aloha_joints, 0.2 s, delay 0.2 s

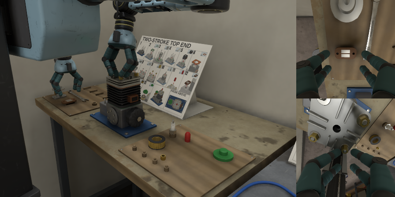R joints 84 13 -94 100 -80 92 -19, 317 15 200, -30 -8 -95, 28 -96 0, 19, tips 19 -17 131, 19 18 131, -19 17 130, -19 -18 131. L joints 89 80 -125 115 -106 58 28, 359 360 62, 0 0 -100, 98 -21 0, 64, tips 18 40 131, 19 -40 131, -19 -40 131, -19 40 131. Torso joints 844. Base. Camera -278 -561 412, 74 57 -34, 61 -79 0
[1.561, 1.388, -2.173, 2.000, -1.859, 1.019, 0.486, 0.57, 0.018, 0.040, 0.131, 0.019, -0.040, 0.131, -0.019, -0.040, 0.131, -0.019, 0.040, 0.131, 1.459, 0.226, -1.636, 1.752, -1.392, 1.598, -0.325, 0.17, 0.019, -0.017, 0.131, 0.019, 0.018, 0.131, -0.019, 0.017, 0.130, -0.019, -0.018, 0.131, 0.844, 0.000, 0.000, 0.000]

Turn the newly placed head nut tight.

[1.561, 1.388, -2.173, 2.001, -1.858, 1.019, 0.487, 0.57, 0.018, 0.040, 0.131, 0.019, -0.040, 0.131, -0.019, -0.040, 0.131, -0.019, 0.040, 0.131, 1.523, 0.096, -1.702, 1.759, -1.533, 1.743, -1.220, 0.17, 0.019, -0.018, 0.131, 0.019, 0.018, 0.131, -0.019, 0.017, 0.130, -0.019, -0.017, 0.131, 0.844, 0.000, 0.000, 0.000]
